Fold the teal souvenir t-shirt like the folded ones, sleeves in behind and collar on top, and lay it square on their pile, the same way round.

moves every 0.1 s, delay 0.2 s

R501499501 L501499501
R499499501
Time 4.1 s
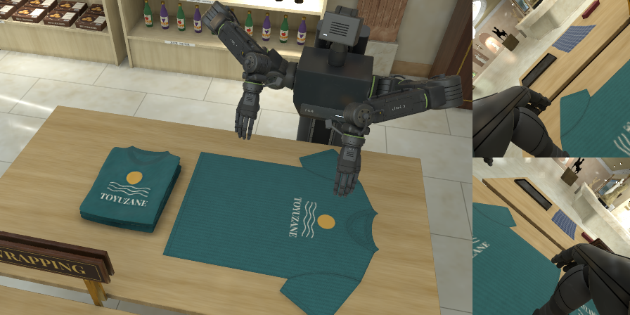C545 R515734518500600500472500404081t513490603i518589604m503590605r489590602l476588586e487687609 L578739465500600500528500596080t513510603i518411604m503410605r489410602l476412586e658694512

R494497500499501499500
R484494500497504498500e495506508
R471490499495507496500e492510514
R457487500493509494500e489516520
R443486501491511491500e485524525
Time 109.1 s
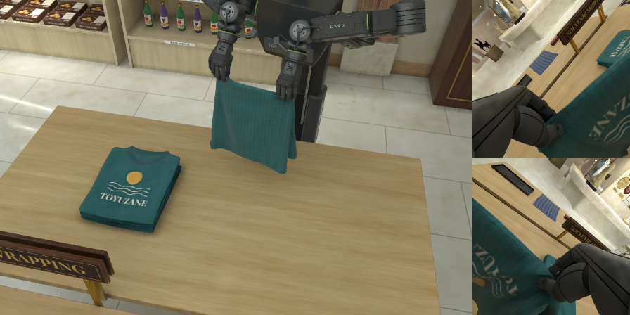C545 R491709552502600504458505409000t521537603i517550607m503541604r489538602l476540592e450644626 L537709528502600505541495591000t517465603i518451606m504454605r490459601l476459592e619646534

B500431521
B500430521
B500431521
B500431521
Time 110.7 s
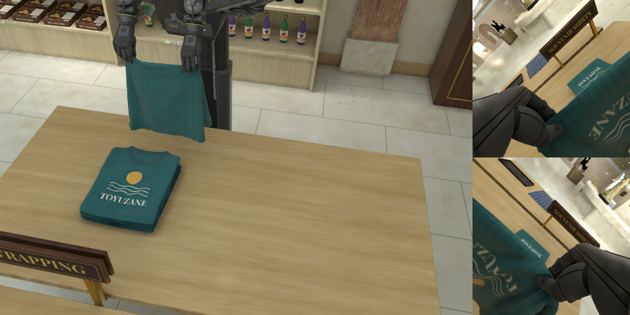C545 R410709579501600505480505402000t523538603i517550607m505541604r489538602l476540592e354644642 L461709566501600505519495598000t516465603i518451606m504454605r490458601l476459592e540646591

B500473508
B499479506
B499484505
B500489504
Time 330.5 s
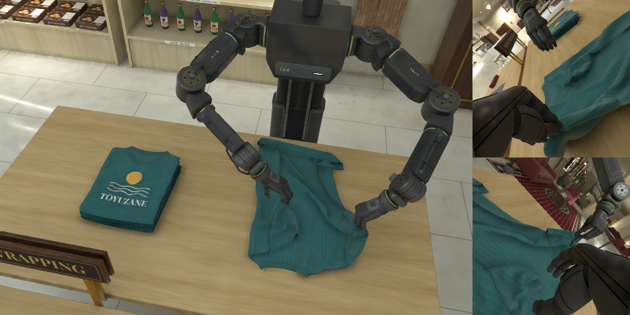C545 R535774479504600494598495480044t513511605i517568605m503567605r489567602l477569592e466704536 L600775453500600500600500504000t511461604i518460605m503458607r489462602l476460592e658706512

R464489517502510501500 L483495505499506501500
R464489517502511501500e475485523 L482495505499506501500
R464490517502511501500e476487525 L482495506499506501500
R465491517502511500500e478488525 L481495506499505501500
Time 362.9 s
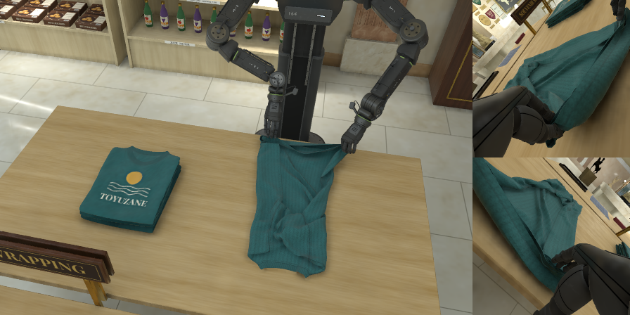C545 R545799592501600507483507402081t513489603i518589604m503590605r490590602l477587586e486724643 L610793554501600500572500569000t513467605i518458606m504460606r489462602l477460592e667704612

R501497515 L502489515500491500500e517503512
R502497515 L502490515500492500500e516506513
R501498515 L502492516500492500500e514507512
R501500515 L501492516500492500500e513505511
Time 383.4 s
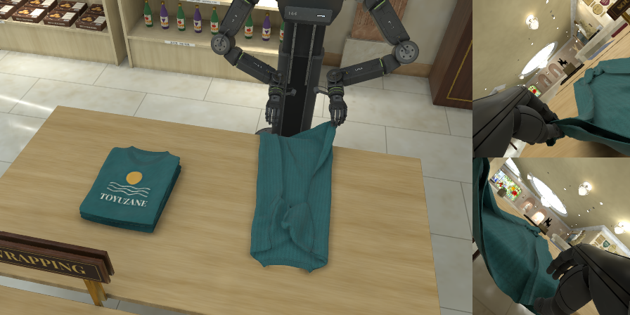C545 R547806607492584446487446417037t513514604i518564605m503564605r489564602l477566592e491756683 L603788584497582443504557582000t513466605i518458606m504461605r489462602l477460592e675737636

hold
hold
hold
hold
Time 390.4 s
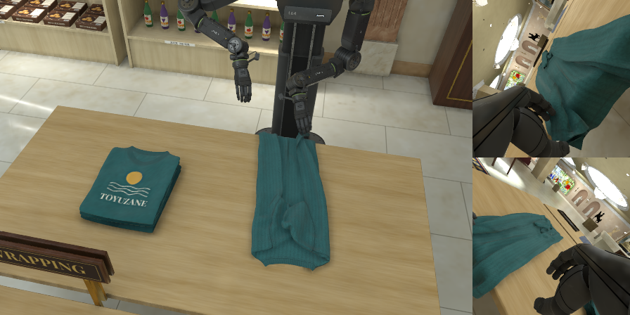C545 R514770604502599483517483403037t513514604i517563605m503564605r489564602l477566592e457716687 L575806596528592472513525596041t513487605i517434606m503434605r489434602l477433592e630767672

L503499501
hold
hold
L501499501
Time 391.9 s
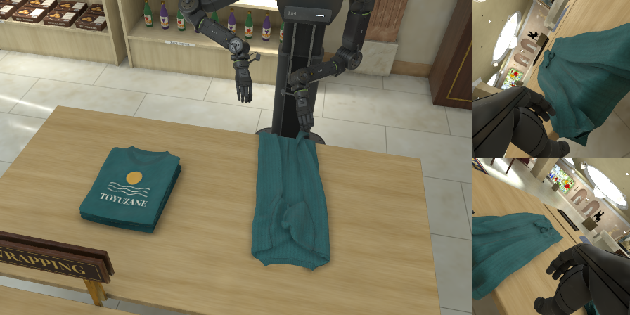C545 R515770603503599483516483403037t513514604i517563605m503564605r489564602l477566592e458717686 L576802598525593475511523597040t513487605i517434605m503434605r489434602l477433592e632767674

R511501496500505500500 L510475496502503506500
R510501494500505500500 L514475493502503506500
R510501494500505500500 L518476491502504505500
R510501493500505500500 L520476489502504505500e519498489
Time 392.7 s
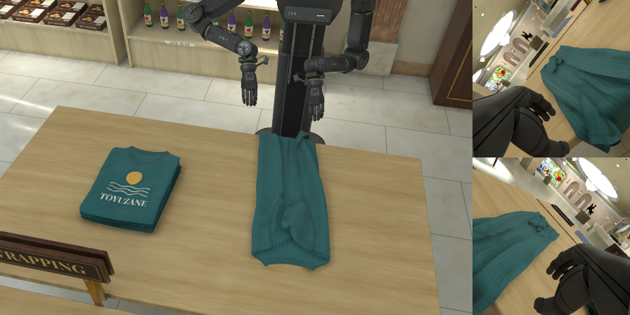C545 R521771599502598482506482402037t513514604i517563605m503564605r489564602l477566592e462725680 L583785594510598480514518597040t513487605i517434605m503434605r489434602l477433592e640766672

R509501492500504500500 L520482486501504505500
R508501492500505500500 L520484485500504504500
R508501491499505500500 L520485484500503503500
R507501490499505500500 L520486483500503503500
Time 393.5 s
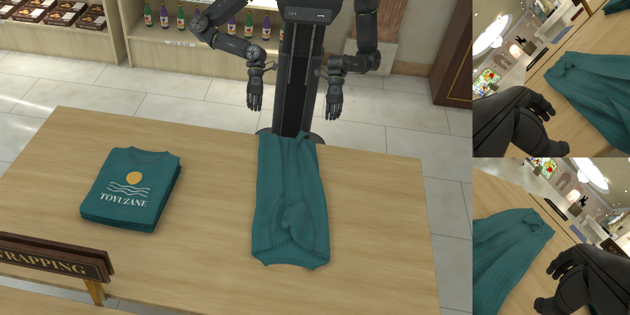C545 R526772593500598482496482402037t513514604i517563605m503564605r489564602l477566592e469732673 L596774583499599483520517596040t513487605i517434605m503434605r489434602l477433592e650763663

hold
hold
hold
hold
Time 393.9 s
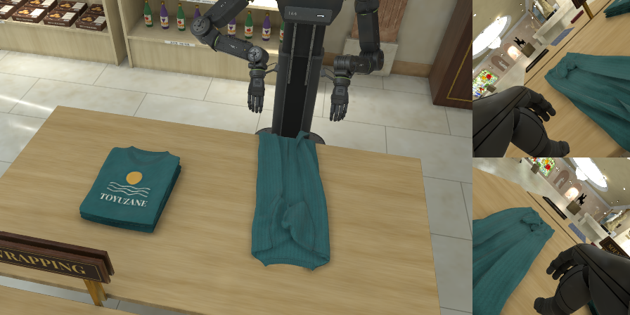C545 R527773591499598482494482402037t513514604i517563605m503564605r489564602l477566592e471733671 L599773580497599483522517596040t513487605i517434605m503434605r489434602l477433592e653762661

B504500500
B511500501
B519500501
B526499502
B533499502
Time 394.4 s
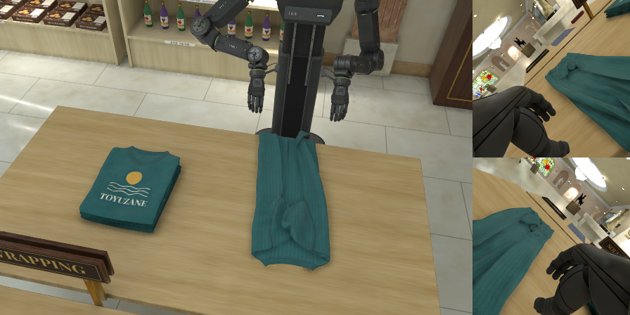C545 R527772590499598482494482402037t513514604i517563605m503564605r489564602l477566592e470733669 L599772579497598483522517596040t513487605i517434605m503434605r489434602l477433592e652762659

B539499502
B545499502
B549499503
B553500504
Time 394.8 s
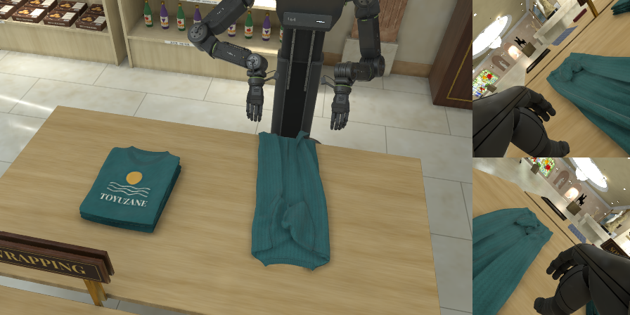C545 R525773575499598482494482402037t513514604i517563605m503564605r489564602l477566592e468733655 L597773565497599483521517596040t513487605i517434605m503434605r489434602l477433592e650762646

B557500504
B559499503
B560499503
B560499504
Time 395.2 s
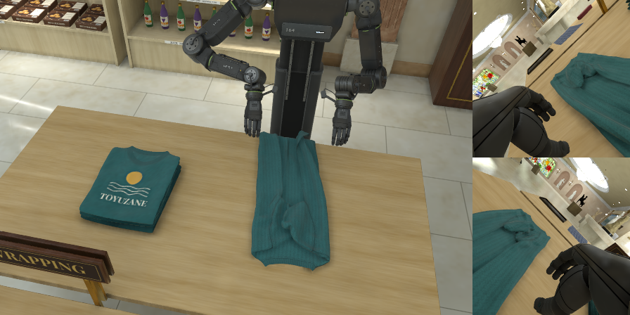C545 R523773553500598482495482402037t513514604i517563605m503564605r489564602l477566592e465733631 L595773542497599483520517596040t513487605i517434605m503434605r489434602l477433592e647762625

B560499504
B558499504
B555499503
B551499503
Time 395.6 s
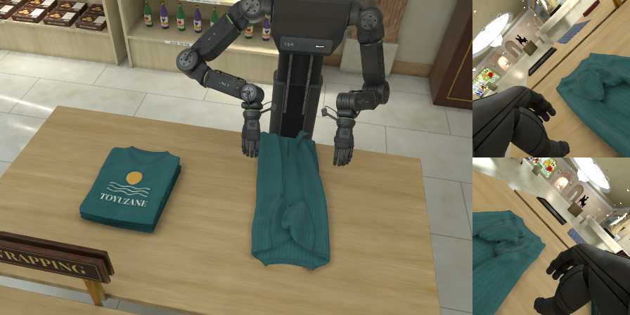C545 R520773526500598482496482402037t513514604i517563605m503564605r489564602l477566592e461733605 L592773517498599483519517597040t513487605i517434605m503434605r489434602l477433592e643762600

B546499503
B540499503
B534499502
B528500501
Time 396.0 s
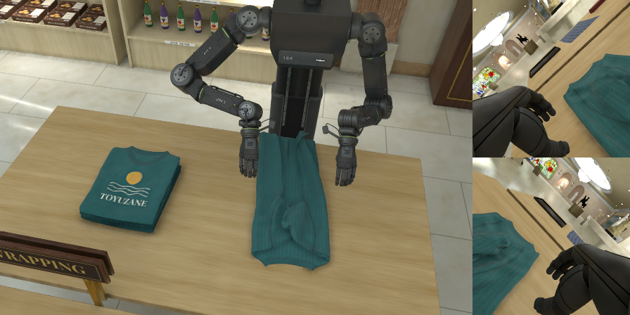C545 R517773503500598482497483402037t513514604i517563605m503564605r489564602l477566592e458733582 L590773495498599483518517597040t513487605i517434605m503434605r489434602l477433592e640762579

B521500501
B514500501
hold
hold
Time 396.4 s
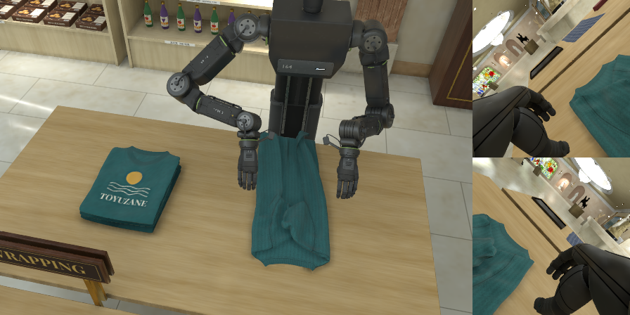C545 R516773491500598482498482402037t513514604i517563605m503564605r489564602l477566592e456733569 L588773482498599483518517597040t513487605i517434605m503434605r489434602l477433592e639762566

hold
hold
hold
hold
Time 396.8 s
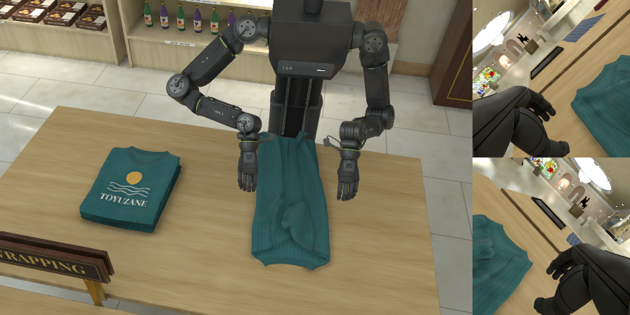C545 R516773490500598482498482402037t513514604i517563605m503564605r489564602l477566592e456733567 L588773482498599483518517597040t513487605i517434605m503434605r489434602l477433592e639762565

hold
hold
hold
R501500500t500496500i500505500m500504500r500504500l500504500 L500500500t500502500i500498500m500498500r500498500l500497500
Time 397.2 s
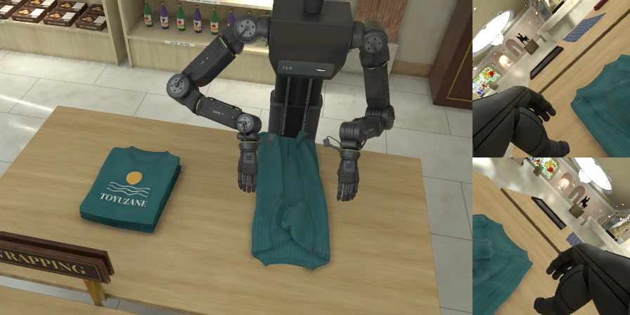C545 R516773489500598482498482402037t513514604i517563605m503564605r489564602l477566592e456733567 L588773481498599483518517597040t513487605i517434605m503434605r489434602l477433592e639762565

R501500497 L499501497
R503501493 L498501493i500498500r500498500
R504502490 L497502490500501500500
R505504487501499500500r500501500 L496504487501501500500
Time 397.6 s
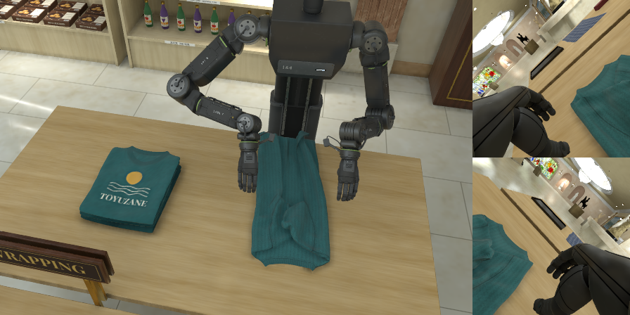C545 R516773489500598482498482402042t513512604i517567605m503567605r489567602l477569592e457733567 L588773481498599483518517597042t513488605i517433605m503433605r489433602l477431592e638762565

R505505483 L495505484501501500500
R507507480 L494506480501501500500
R507508478501500500500 L493508478501502500500
R508509478501499500500 L493509478
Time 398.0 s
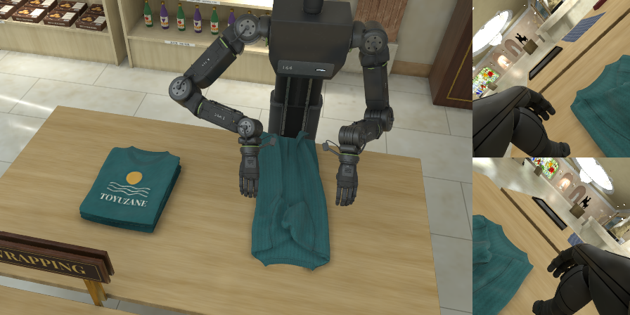C545 R517774485500599483498483401045t513511604i518568605m503568605r489568602l477570592e459734564 L587774477498599484519516597044t513489605i517432605m503432605r489432602l477430592e637762561

R507510478 L493510478501502500500
R507511478501499500500 L493511479
R507511479 L493511479501501501500
R506511479501500501500 L493511480501501501500
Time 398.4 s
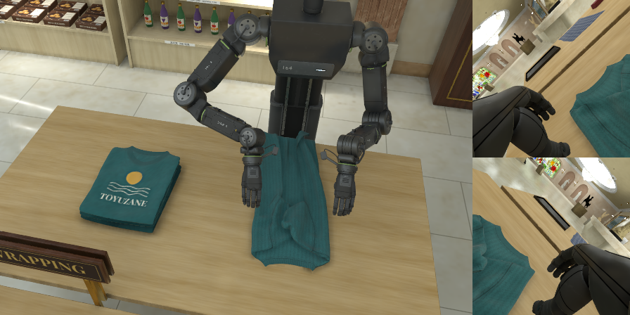C545 R519778477500599485499485401045t513511604i518568605m503568605r489569602l477570592e464736559 L584778469498599486520514597044t513489605i517432605m503432605r489432602l477430592e633761555

R506512480501500501500 L492512480501502500500
R506512480501499500500 L492512481
R507513481501499500500 L492513481501502500500
R506513481502499500500 L492514481e495491481
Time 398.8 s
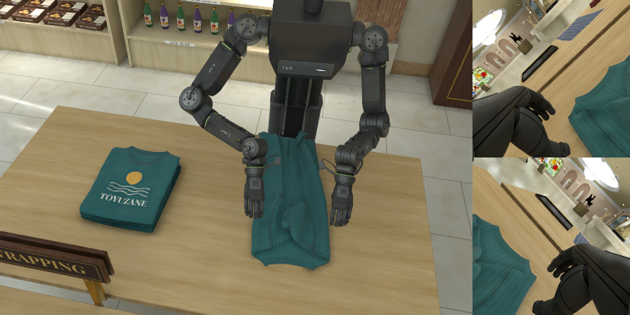C545 R521782469500599486500486401045t513511604i518568605m503568605r489569602l477570592e469737554 L581782462497599487522513597044t513489605i517432605m503432605r489432602l477430592e629759550

R506514480502499500500 L492514481502501500500e497488477
R506515479503499500500 L492515481502501500500e496487476
R507516479 L491516481503501500500e493485476
R506517481503500501500 L491517482503501500500e492485476
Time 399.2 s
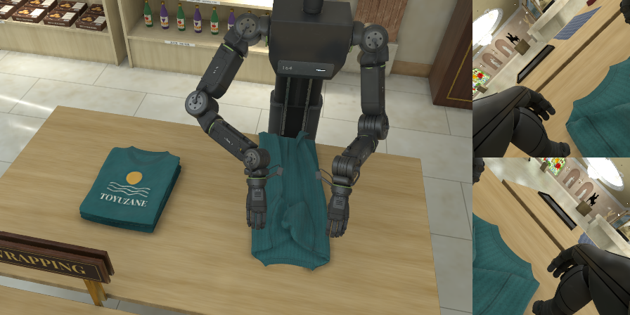C545 R523787462500599489501489401045t513511604i518568605m503568605r489569602l477570592e475738549 L578787455497599489524511596044t513489605i517432605m503432605r489432602l477430592e627756544

R505518483 L492518484503500499500e490486479
R503519487502499500500 L494519487502500499500
R502519491502499500500 L496520491502500499500
R501520495 L498520495
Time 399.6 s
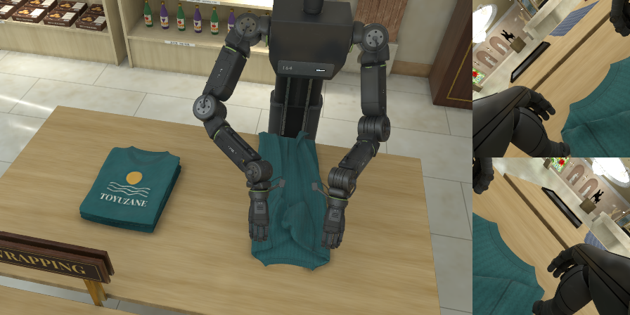C545 R524793455500600493501493400045t513511604i518568605m503568605r489569602l477570592e482738544 L574793449498600493525507597044t513489605i517432605m503432605r489432602l477430592e624752537

R500520498 L499519497
R501518500 L500517499
R500515500 L500515500
R500511501 L500511501
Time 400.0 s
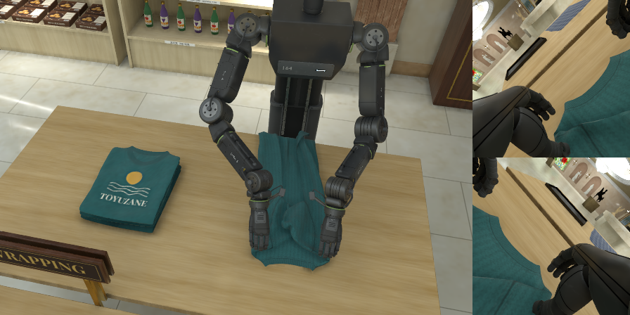C545 R525800452500600495502495400045t513511604i518568605m503568605r489569602l477570592e487739542 L573800446499600495525505597044t513489605i517432605m503432605r489432602l477430592e620750534

R500507501 L500507501
hold
L500501501
hold
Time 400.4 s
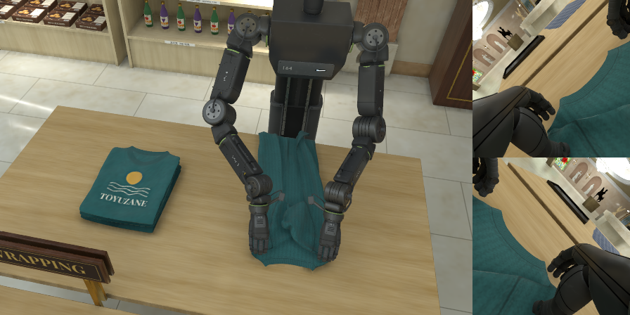C545 R525804452500600495502495400045t513511604i518568605m503568605r489569602l477570592e489740542 L573804446499600495525505597044t513489605i517432605m503432605r489432602l477430592e619750534

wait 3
R500499501
L500499502
hold
L500499502
hold
hold
R500500501501500500500 L500500501
R500502501 L500502501501501500500
R500504501502500500500 L500504501502501500500
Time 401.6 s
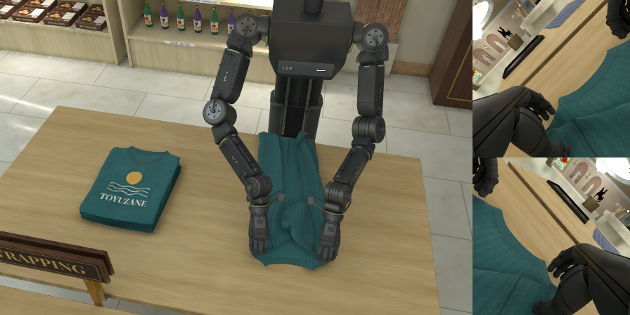C545 R525805452500600494502494400045t513511604i518568605m503568605r489569602l477570592e489740542 L573805446499600495525505597044t513489605i517432605m503432605r489432602l477430592e619750534

R500505501502500500500 L500505501503501500500
R500505501503500500500 L500506501503500500500
R500506501503500500500 L500506500
R500505501 L500505500502500500500
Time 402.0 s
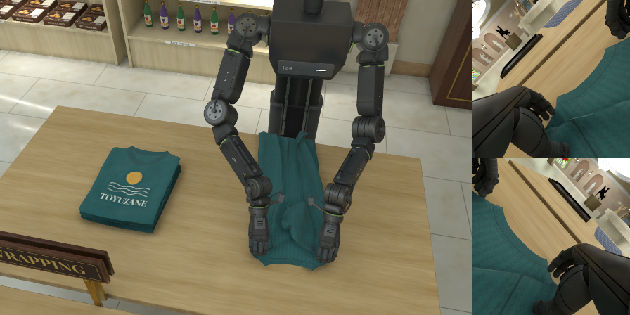C545 R525806452500600496502496400045t513511604i518568605m503568605r489569602l477570592e491740541 L573806446499600497526503597044t513489605i517432605m503432605r489432602l477430592e618749533

R500504501502500500500 L501504500
R500502501 L501502501
R500501501 L501501502501500499500
hold
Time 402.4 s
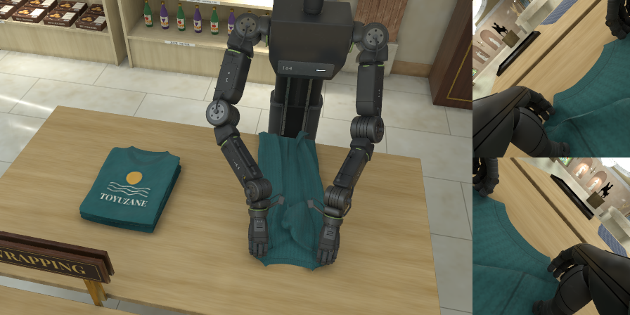C545 R524808452501600499502499400045t513511604i518568605m503568605r489569602l477570592e492740540 L573808446499600499526501597044t513489605i517432605m503432605r489432602l477430592e617748532

L500499501
hold
hold
L500499501
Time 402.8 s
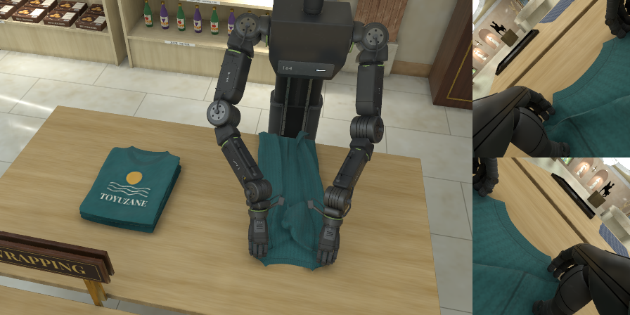C545 R524809452500600500502500400045t513511604i518568605m503568605r489569602l477570592e493740540 L573809446500600500526500597044t513489605i517432605m503432605r489432602l477430592e616748532

R500500501 L500501501
R500501501 L500502501
L500502501
L500502502
R500500502 L501503502
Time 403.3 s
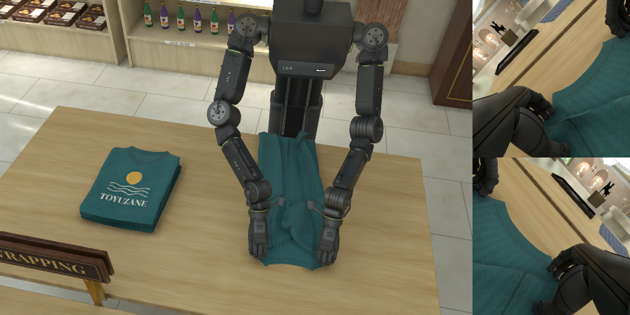C545 R524809452501600500502500400045t513511604i518568605m503568605r489569602l477570592e493740540 L573809446500600500526500597044t513489605i517432605m503432605r489432602l477430592e616748532

R500501502 L501504502
hold
L500502501
R501501500
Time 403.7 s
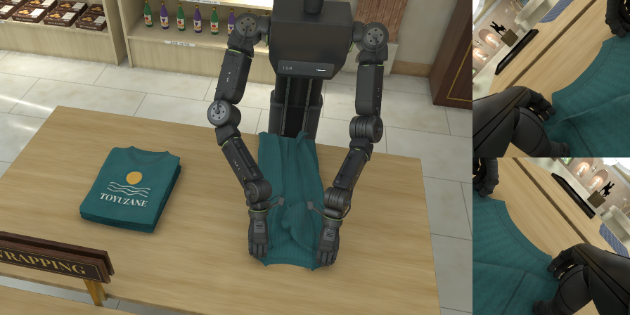C545 R524809452501600500502500400045t513511604i518568605m503568605r489569602l477570592e493740540 L573810446500600500526500597044t513489605i517432605m503432605r489432602l477430592e615748532

R501501500 Lt500501500
R500502501
hold
hold
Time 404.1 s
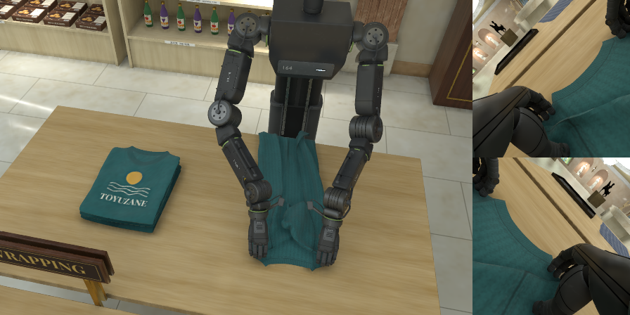C545 R524810452500600500502500400045t512510604i518568605m503568605r489569602l477570592e494740540 L573810446500600501526499597044t512490604i517432605m503432605r489432602l477430592e615747531

hold
Rt500504500i500496500m500497500r500497500l500496500 Lt500497500i500503500m500503500r500503500l500503500
Rt500505500i500495500m500495500r500495500l500495500 Lt500495500i500505500m500505500r500505500l500505500
Rl500495500
R500502500t500505500i500496500m500495500r500495500l500495500 Li500505500m500505500r500505500l500505500
Ri500496500m500495500r500495500l500495500 L501502501t501495500i500504500m500505500r500505500l500505500
Rt500505500m500495500r500495500l500495500 Li500504500m500505500r500505500l500505500
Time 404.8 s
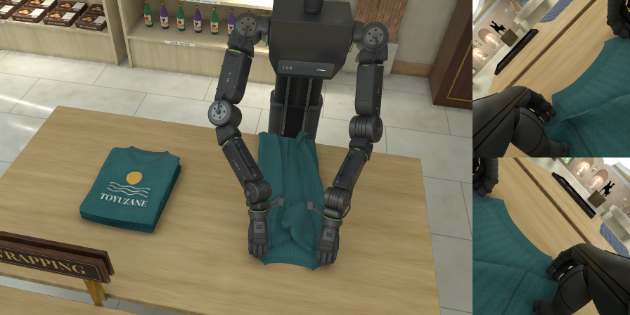C545 R524810452500600500502500400039t512512604i517564605m503564605r489565602l477566592e494740540 L573810446500600500526499597040t512489604i517436605m503436605r489436602l477434592e615747531

Ri500497500m500495500r500495500l500495500 Lt501500500i500504500m500505500r500505500l500505500
R500502501i500497500m500495500r500495500l500495500 Li500504500m500505500r500505500l500505500
Rt500506500i500496501m500495500r500495500l500495500 Li500504500m500505500r500505500l500505500
Rm500495500r500495500l500495500 Li500504500m500505500r500505500l500505500
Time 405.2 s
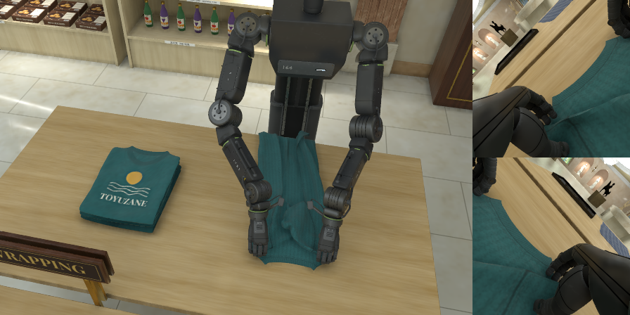C545 R524810452501600500502500400034t512513604i517560605m503559605r489559602l477560592e494740539 L573810446500600500526500597034t512488605i517441605m503442605r489441602l477440592e615748531

Ri500496500m500494500r500495500l500495500 Li500504500m500505500r500505500l500505500
R500502501t500507500i500494500m500494500r500495500l500495500 Lt500499500i500504500m500505500r500505500l500505500
Ri500493500m500494500r500495500l500495500 Li500504500m500505500r500505500l500506500
Rt501503500m500493499r500495500l500495500 L500503501i500505500m500505500r500505500l500506500
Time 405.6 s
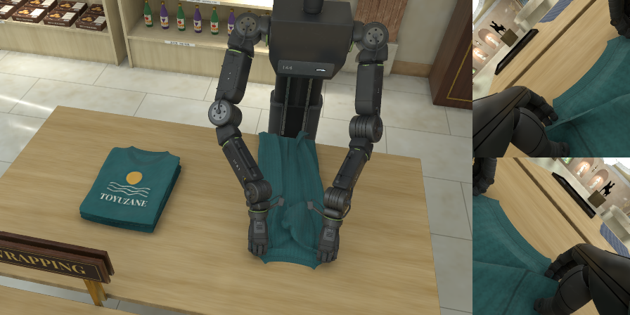C545 R524810452501600500502500400029t512514605i517557606m503553606r489553602l477554592e494740540 L573810446500600500526500597029t513489604i517445605m503448605r489447602l476446592e615747531

R500502501i500493499m500493499r500495500l500495500 Li500505500m500505500r500506500l501506500
Ri500493499m500493499r500495500l501495500 L500502501i500505500m500506500r500506500l501506500
R500501501m500494499r500495500l501495500 Li500505500m500506500r500506500l500506500
R500502501i500495500m500494499r500494500l500495500 Li500505500m500506500r500506499l500506500
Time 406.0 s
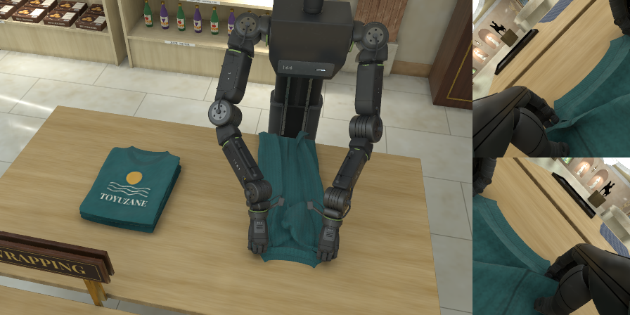C545 R524810452500600500502500400022t512514605i517550606m503547606r489547602l476548592e494740540 L573810446500600500526500597024t512489604i517450605m503453605r489453603l476453592e615747531

Ri500495500m500494500r500494500l500495500 Li500505500m500506500r500505499
Ri500495500 Li500505499
Ri500494498 Li500506498
R500501501t501517498m501497498 Lt501485498m501503498
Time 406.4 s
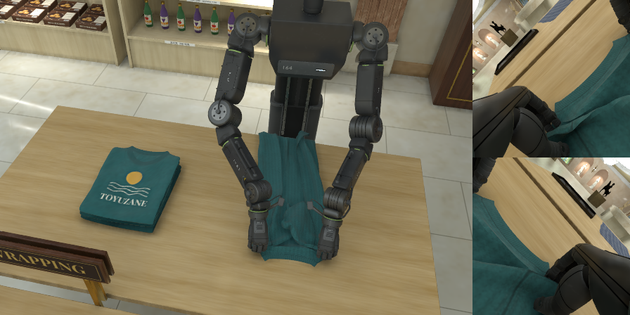C545 R524810452500600500502500400016t513514605i518544606m503541606r489541603l476542592e494740540 L573810446500600500526500597018t512489604i517456606m503460606r489460602l476460592e615747531

Rt502530492i499489495m501494496 Lt502472494i499509496m501506496
R500502501t504540484i498485492m502490494 L501503501t504461487i498514492m502508494
Rt504536483i497484491m501490494 L501502501t504464486i498516492m501508495
Rm502491495
